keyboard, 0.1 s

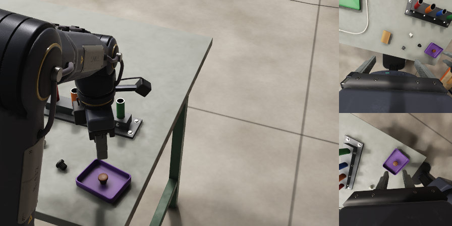R -106 654 627, 0 100 0, 25 0 -97, 38. L -365 523 688, 0 100 0, 99 0 -14, 110. Camera 776, 3 67 75, 100 -5 0

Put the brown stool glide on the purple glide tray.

-
